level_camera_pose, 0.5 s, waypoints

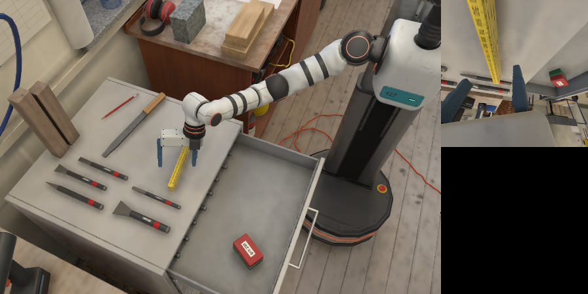R -128 982 596, -14 93 -34, 98 18 11, 96. Camera 1893, -3 83 55, 100 4 0
R468745399486593466598518511096

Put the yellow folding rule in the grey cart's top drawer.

R462740412488591459596500471096
